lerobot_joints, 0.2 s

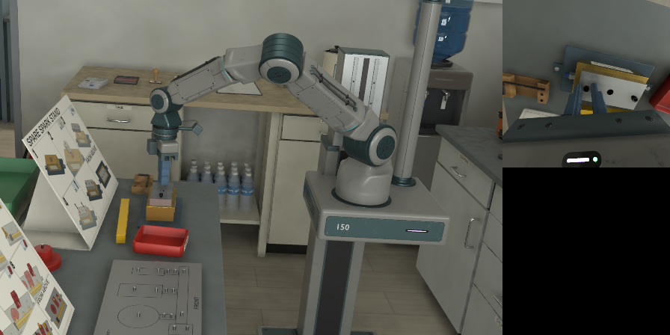R joints 58 50 -53 95 46 59 125, 31 -546 84, 0 -1 -100, 95 32 0, 15. Torso joints 490. Base. Camera 1688 -458 734, -94 8 -34, 6 99 9
{"j1.pos": 58.1, "j2.pos": 50.3, "j3.pos": -53.2, "j4.pos": 95.0, "j5.pos": 46.1, "j6.pos": 58.7, "j7.pos": 124.7, "grip.pos": 14, "t1.pos": 489.8, "forward.pos": 0.0, "left.pos": 0.0, "turn_left.pos": 0.0}

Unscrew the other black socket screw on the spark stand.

{"j1.pos": 58.8, "j2.pos": 49.6, "j3.pos": -51.8, "j4.pos": 95.0, "j5.pos": 44.9, "j6.pos": 58.0, "j7.pos": 119.1, "grip.pos": 14, "t1.pos": 489.8, "forward.pos": 0.0, "left.pos": 0.0, "turn_left.pos": 0.0}
